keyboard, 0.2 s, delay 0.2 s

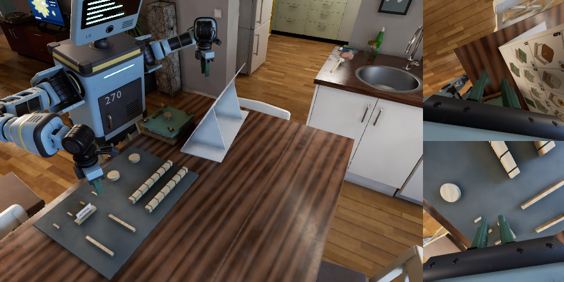R -387 699 621, 1 100 1, 60 0 -80, 22. L -34 582 1267, 0 100 0, 44 0 -90, 31. Base. Camera 780, 0 63 78, 100 0 0

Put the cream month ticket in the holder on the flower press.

R> a11 f3 s19 q7 x3 L> d12 r5 w6 q9
